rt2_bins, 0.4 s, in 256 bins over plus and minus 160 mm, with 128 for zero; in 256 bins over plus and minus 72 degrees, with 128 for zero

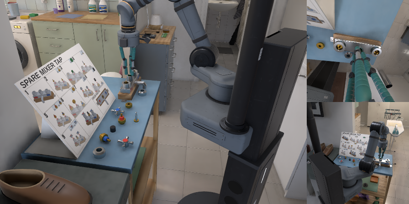R 545 61 104, 0 0 -100, 100 -5 0, 20. Base. Camera -286 796 563, 58 -64 -50, -73 -68 2

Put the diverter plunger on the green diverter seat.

0 80 165 132 128 128 128 215 128 128 128
